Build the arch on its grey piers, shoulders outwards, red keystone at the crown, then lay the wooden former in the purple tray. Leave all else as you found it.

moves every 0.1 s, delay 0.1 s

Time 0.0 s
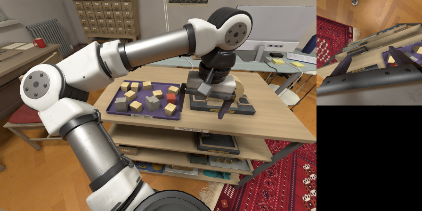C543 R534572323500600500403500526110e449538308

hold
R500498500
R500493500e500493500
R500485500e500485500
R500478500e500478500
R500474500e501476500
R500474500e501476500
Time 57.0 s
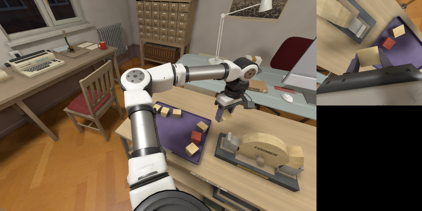C543 R580606348501600498411500455050e493550334

R547480475509483505500
R547483473509483506500e558488496
R547486471508483506500e562495494
R547492469507484507500
R546497468507484507500
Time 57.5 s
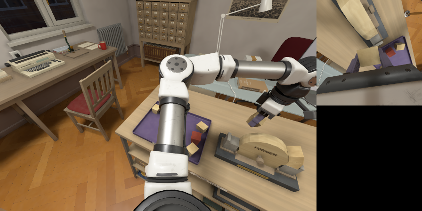C543 R602598335491599510426500433050e517544333

R545503466507483507500
R544508466507483507500
R541515467505486507500
R535520470504489506500e551509473
R522521480e530508483
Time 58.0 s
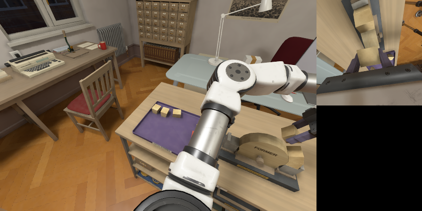C543 R624600319474595516448500415050e550544321

R509518491501497501500e513506493
R500512499500499500500
hold
hold
hold
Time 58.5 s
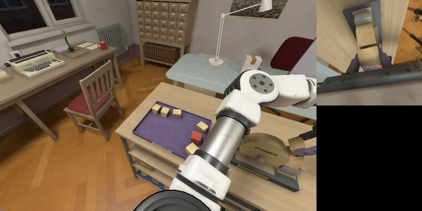C543 R630608313470594516453500412050e558547317

hold
R499503502
R497507502501500501500
R497509502
R498508501
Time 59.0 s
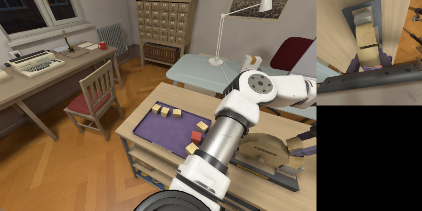C543 R629610314469594517453500412050e558548317

R498506501
R498505501500500500513
hold
hold
hold
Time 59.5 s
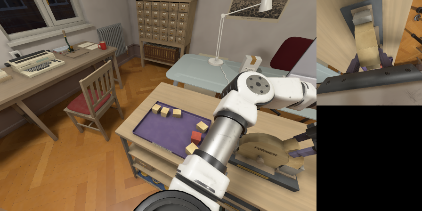C543 R628612314469594517453500412050e558548318

hold
hold
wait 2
R501490499
R502478499
R501463500500497499500
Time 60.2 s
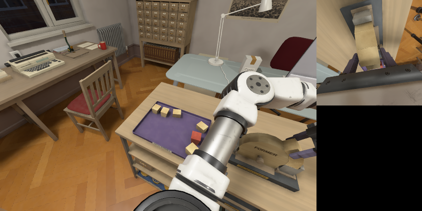C543 R628610314469594517453500412063e558547317

R495455504499493498500
R480460513498487497500
R466474523498483495503
R457492530498481495500
R455503531498480494500
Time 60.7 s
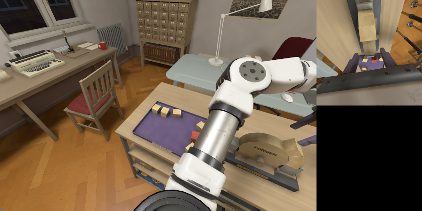C543 R622593319471595510468500405063e549539320

R455513531499480494500
R457518531499480494500e446508521
R458523531499480495500e449519521
R461526531500480494500e450520517
R462530531501481494500
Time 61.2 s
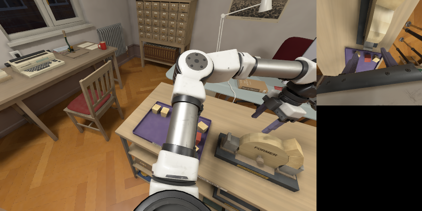C543 R598601336481598499506500400066e516543332

R463531530501481494500
R464533530501480494500
R465535530502480494500
R466537529502481495500
R468537529503481495500
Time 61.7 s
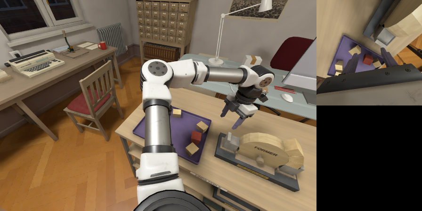C543 R581615350491600497536500407066e498549335

R469538529503482495500
R471537527503484496500
R477532521502490497500
R485524514501495499500
R493513507
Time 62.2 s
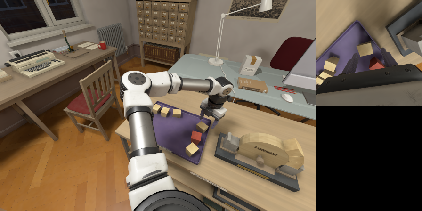C543 R566635364500600500561500421066e482559334

hold
R500500500
hold
hold
R500511500
R499521500501501499500
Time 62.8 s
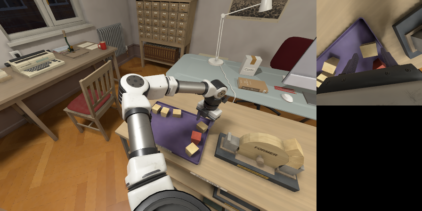C543 R564638365500600500562500421066e482560335

R499523500
R499516500
R501508500
hold
hold
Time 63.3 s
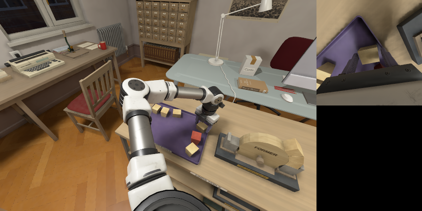C543 R564646365500600501561500421066e482563335

R499500500500500500472
hold
hold
hold
hold
hold
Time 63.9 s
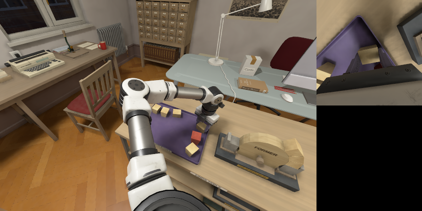C543 R564646365500600501561500421050e482563335

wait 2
R501488500
R502476499
R507462494499504501500
R513455488498509502500
R520453483498515504500
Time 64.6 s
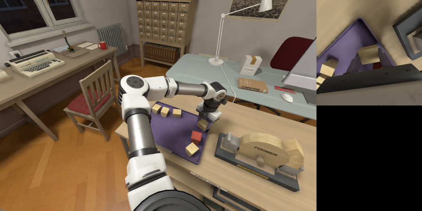C543 R565637364500600500560500420049e482559334

R523457480497518505500
R526461477497519505500
R527464476497519505500
R528465475498519506500
R530467474499519506500
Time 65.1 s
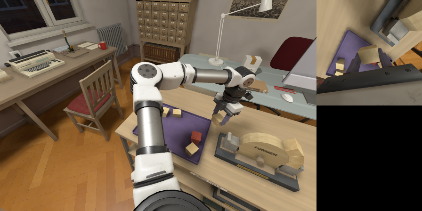C543 R578615353491600497530500405049e498548334

R531469474499519506500
R532472474499519506500
R534474473500519506500
R535476472500519505500
R536480471501519505500
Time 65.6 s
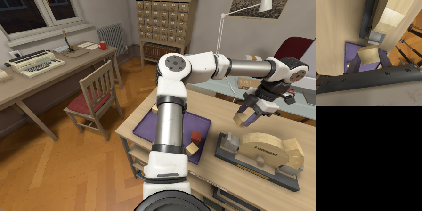C543 R594600339480598501497500400049e518542331

R537484471501519506500
R539491471501519506500
R540497471501519506500
R540504471502518505500
R537509472502515504500
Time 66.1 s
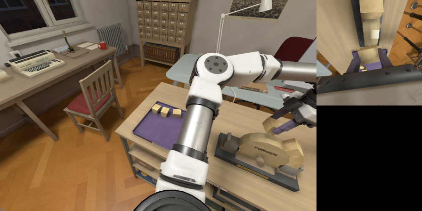C543 R613595325471595510464500407049e543542324

R528513479502510502500
R516515488
R506510495500501500500
hold
hold
